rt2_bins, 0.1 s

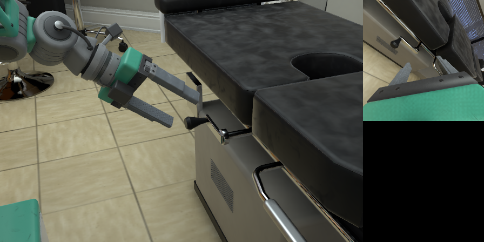R 438 431 524, 79 -17 -59, 43 -52 73, 81. Camera 237 -252 896, 25 84 -49, 95 -31 -4

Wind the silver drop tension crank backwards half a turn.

0 126 143 115 120 116 141 77
